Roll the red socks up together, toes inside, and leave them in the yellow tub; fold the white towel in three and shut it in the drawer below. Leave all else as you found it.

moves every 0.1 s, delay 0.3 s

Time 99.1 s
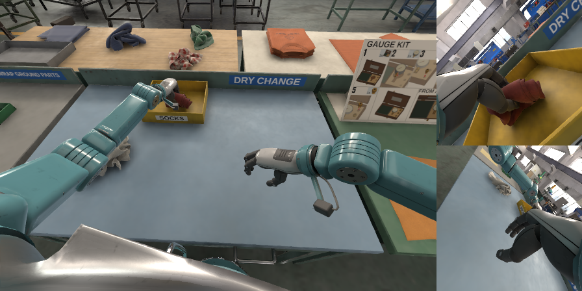C553 R525604305488599508416486553045t515517624i521577626m504577626e613564254 L449620408507591541484542411012t513474625i521447626m503447626e418582299 E515553

hold
hold
hold
Lt503483496i499510496m501506497
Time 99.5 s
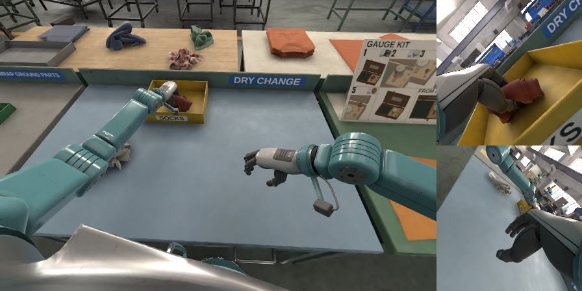C553 R525604305488599508416486553045t515517624i521577626m504577626e613564254 L449622407507590543484544412012t513474625i521447626m503447626e418584297 E515553

L500500500499500500500t502494498i500497500m501494500
L500500500498500500500t502511500i500481501m500479501
L500499501497500500500t502522499i500465499m500470499
L500499501497500500500t501524499i499469498m500475498
L500498501496500500500t500515499i499480498m501482498
L500498501496500501500t500506500i500494499
L500498501496500501500t500501500i500499500
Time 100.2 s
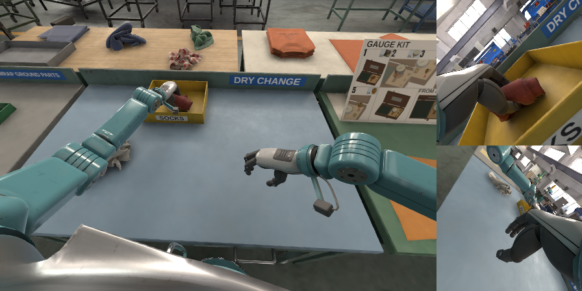C553 R525604305488599508416486553045t515517624i521577626m504577626e613564253 L449622407507591541484541410040t515483625i522428627m504427627e418583298 E515553

L500498500497500500500m500499500
L500497500497500500500t500499500
L500495501496500500500
L500492501496500500500
